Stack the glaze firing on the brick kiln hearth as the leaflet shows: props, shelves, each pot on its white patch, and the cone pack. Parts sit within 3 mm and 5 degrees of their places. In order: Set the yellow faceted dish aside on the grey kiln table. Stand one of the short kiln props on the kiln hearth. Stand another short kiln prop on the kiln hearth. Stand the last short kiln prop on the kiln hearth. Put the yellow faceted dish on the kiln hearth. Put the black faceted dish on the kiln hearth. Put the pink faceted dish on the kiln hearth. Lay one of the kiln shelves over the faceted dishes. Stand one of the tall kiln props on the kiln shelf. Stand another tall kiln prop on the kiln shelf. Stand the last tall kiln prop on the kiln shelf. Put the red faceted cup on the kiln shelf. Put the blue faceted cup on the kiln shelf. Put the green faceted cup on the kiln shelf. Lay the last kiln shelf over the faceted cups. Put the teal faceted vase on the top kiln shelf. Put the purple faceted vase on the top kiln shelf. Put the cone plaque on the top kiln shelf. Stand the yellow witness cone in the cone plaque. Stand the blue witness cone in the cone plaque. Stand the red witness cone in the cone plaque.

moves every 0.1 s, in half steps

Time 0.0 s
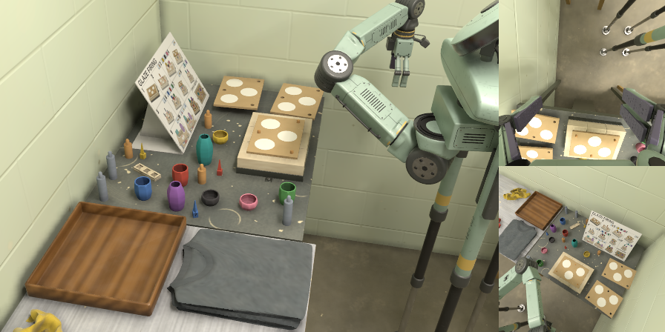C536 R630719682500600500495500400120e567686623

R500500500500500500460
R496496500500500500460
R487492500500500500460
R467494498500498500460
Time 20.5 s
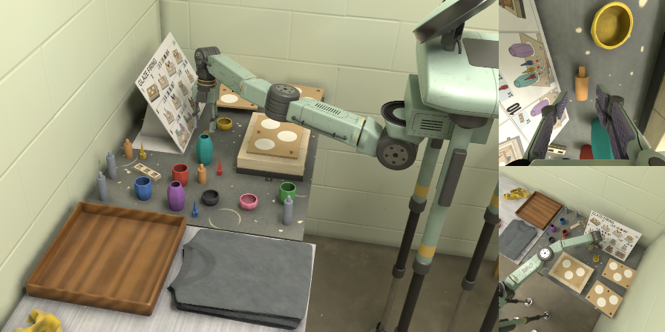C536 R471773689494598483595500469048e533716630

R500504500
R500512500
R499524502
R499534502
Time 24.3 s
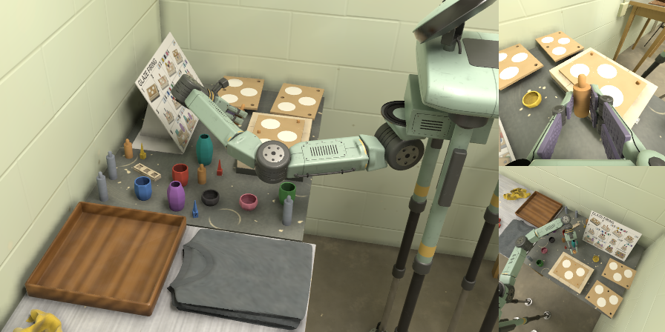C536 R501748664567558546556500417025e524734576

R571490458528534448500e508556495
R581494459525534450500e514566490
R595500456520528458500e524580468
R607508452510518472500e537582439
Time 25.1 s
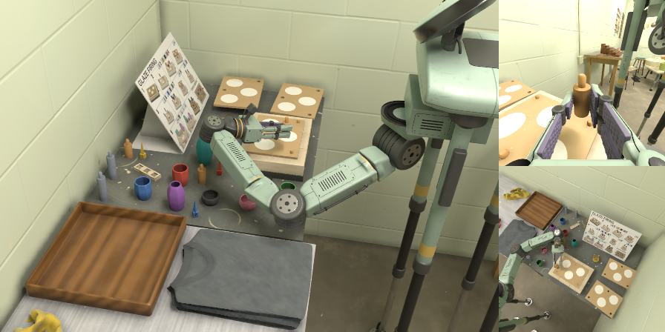C536 R537749646593518533533501406025e537761557

R533528485
R513526494
R503518499
R500510500
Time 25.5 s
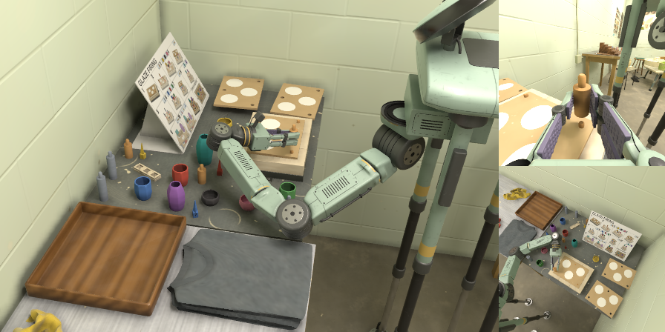C536 R543754643593518532533500406025e540765555

hold
hold
hold
R502508501
R501518503
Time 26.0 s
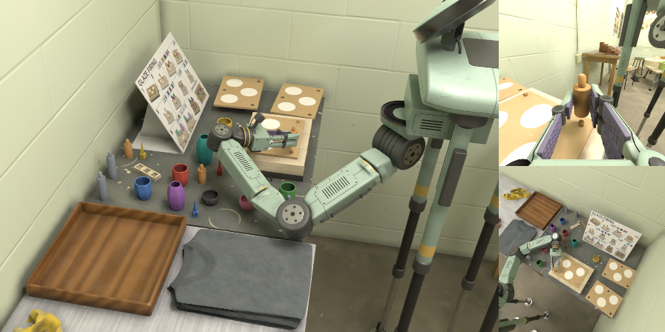C536 R543755643593518532533500406025e541766555

R501528503
R502534501497500501500
R502532501e505508498
R500526500e503504497
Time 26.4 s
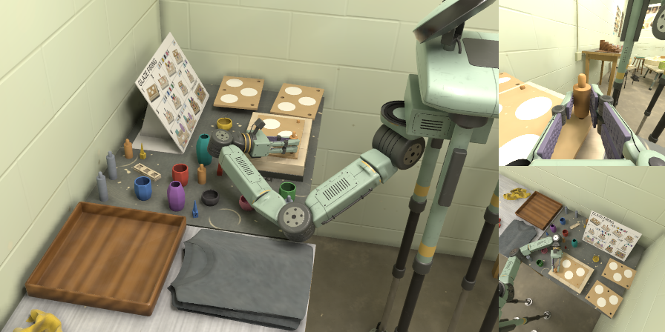C536 R543762644593518532533499406025e542768555

R500518500
R502512501
hold
hold
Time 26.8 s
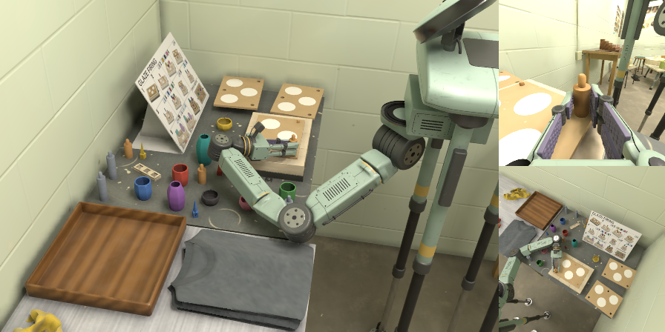C536 R543764643593518533533500406025e542769555

hold
R502506501499500502519
hold
hold
hold
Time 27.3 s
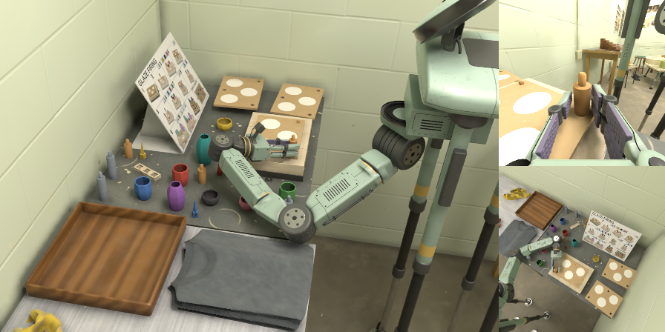C536 R543764644593518533533500406037e543769555

R500498500
hold
R500492500
R498480499501500498500
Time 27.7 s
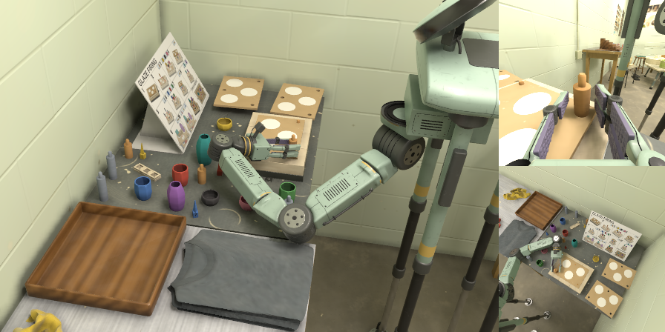C536 R543764644593519532533500406044e542769555

R497458501
R497436501
R487428495499500504500
R464430489497500509500
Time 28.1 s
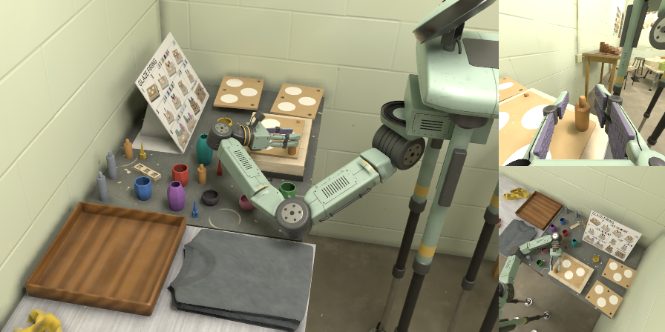C536 R542752643593519532533500406044e539764555

R435444480492500521500e461410503
R409466475487500536500e458362493
R393486471484500549500e464330493
R384498468481500557500e478318502
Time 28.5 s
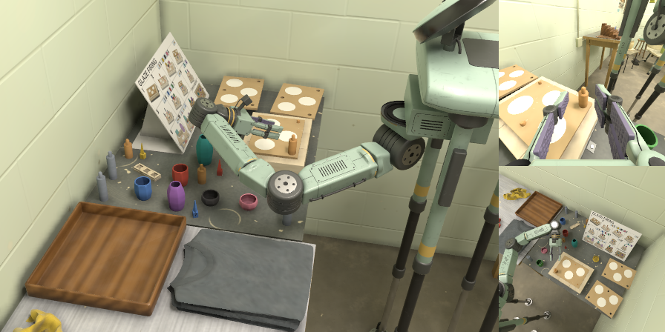C536 R524744638585543530533500406044e531737554

R378508468480500561500e492326516
R373514468479500563500e503352527
R372522470479500563500e502398535
R372530472477500564500e500440534
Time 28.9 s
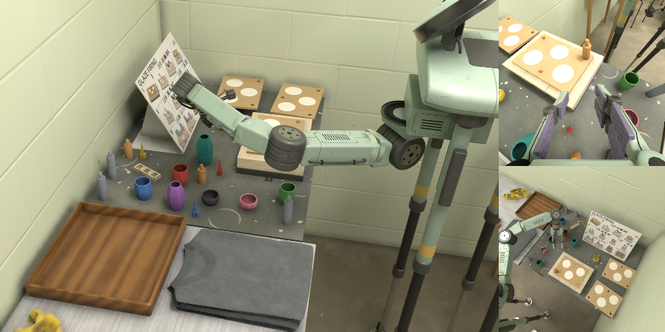C536 R498746632558579520533500406044e530707560

R383538476479500556500e499466527
R395544478485500548500
R414550483489502534500
R443554487493500519500
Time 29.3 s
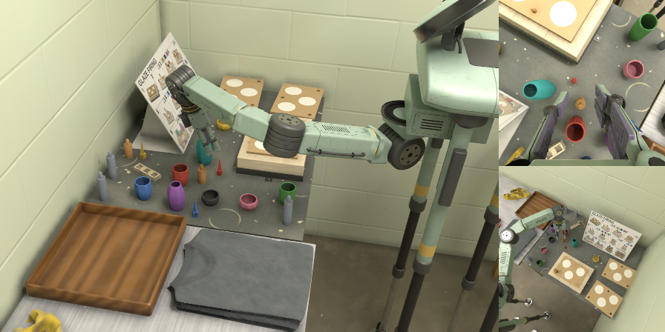C536 R476754628529595510532500405044e529703566

R467552492497500509500
R486538497
R496522499
hold
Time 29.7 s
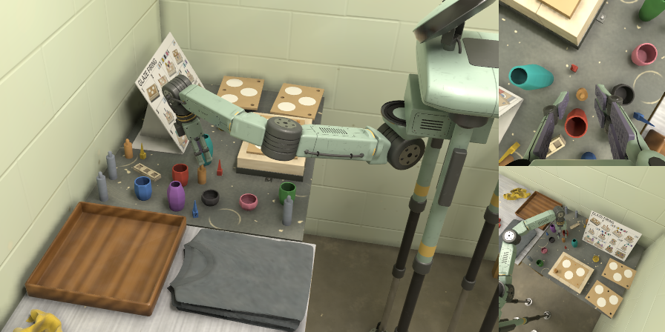C536 R472762627525596509532500405044e528707566

R501504498
hold
hold
hold
R500514500500500500504
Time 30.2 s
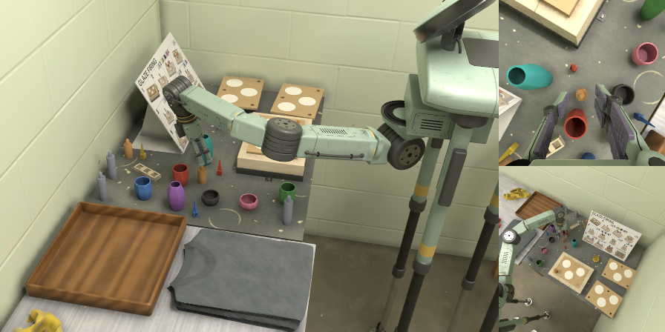C536 R472762627525596509532500405044e528707566

R500530500
R498550499
R497562501499500502500
R499564502
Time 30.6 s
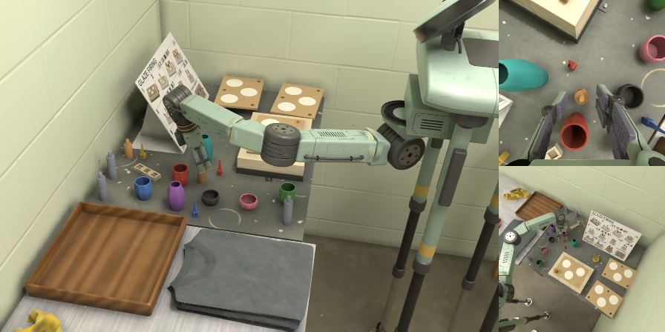C536 R472772627525597508532500405048e527711565

R500550500
R500534500
R500520500
hold
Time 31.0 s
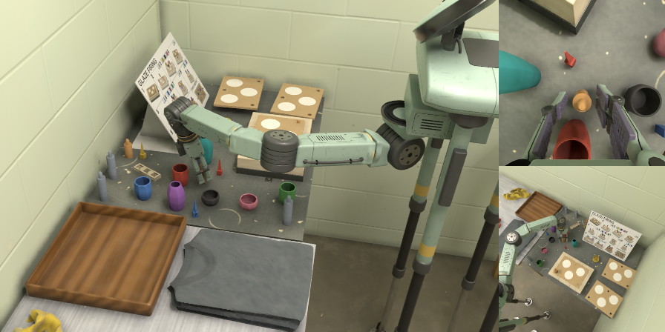C536 R472779627524597508532500405048e527715565

hold
hold
R500500500500500500472
hold
hold
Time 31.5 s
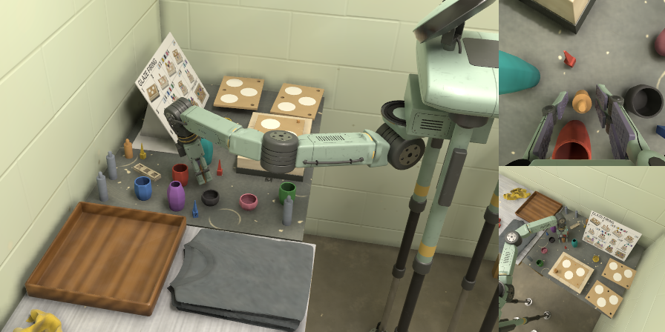C536 R472780627524597508532500405044e527716565

hold
hold
hold
hold
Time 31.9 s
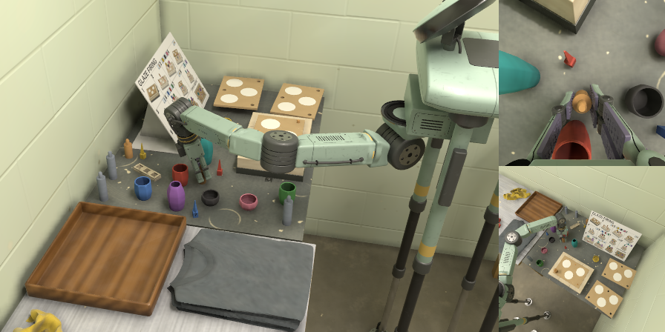C536 R472780627524597508532500405026e527716565

hold
R500498500500500500492
R500488500
R502474501
R505454504
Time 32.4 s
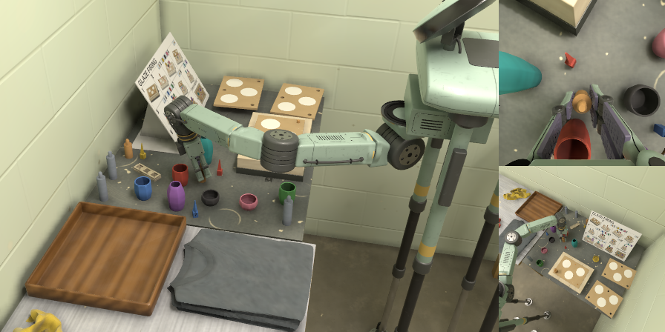C536 R472778627524597508532500405025e527714565

R513436511
R535424528
R559426543e512450496
R575430557
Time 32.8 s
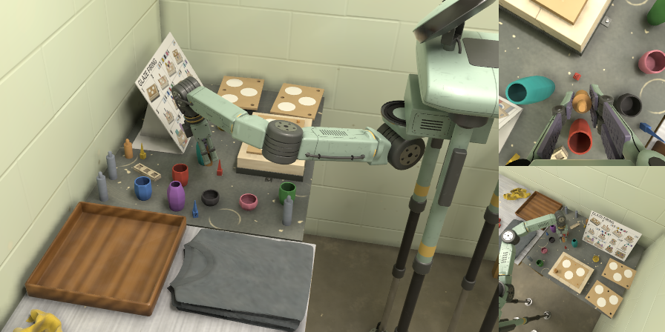C536 R479763632524597508532500405025e529706564

R587438566
R593450571
R598462575
R598470576
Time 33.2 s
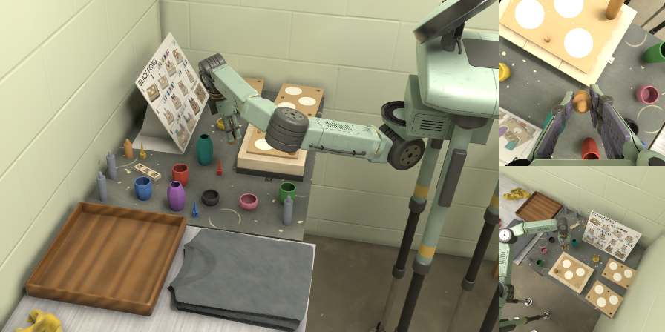C536 R498752647524597508532500405025e531698565

R601474578
R599478577
R603480580e489502541
R598484581
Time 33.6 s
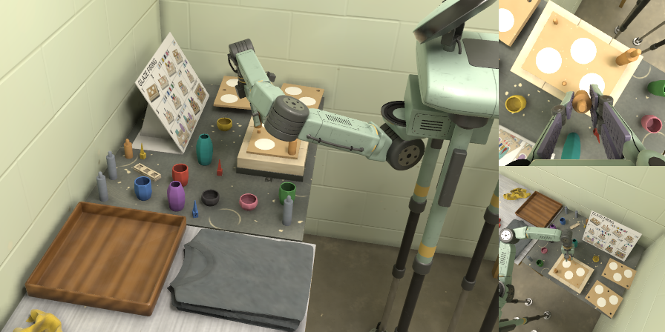C536 R517748662524597508532500405025e530694572

R598488581
R600490582e488510566
R597496578e489516571
R586508572
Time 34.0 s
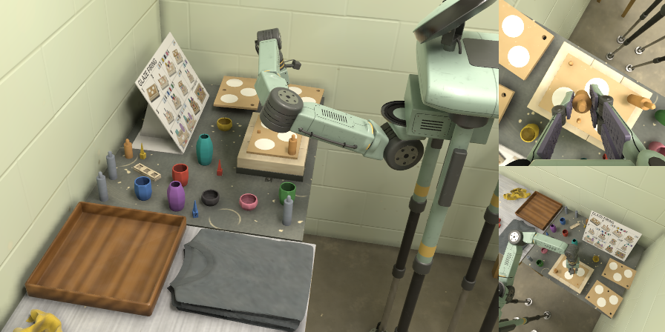C536 R541745681524597508532499405025e528696586

R577514562
R557522547
R536528530
R516528514
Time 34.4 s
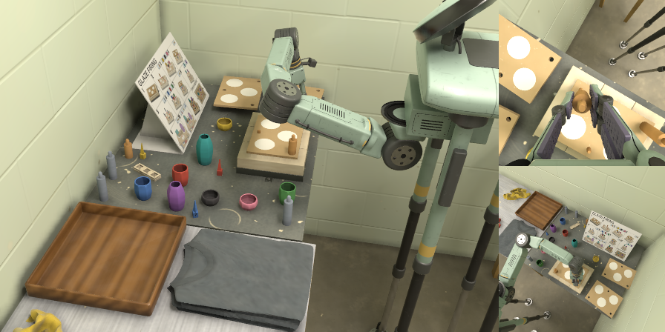C536 R554750692524597508532500405025e528696597

R505522504
R500512500
hold
hold
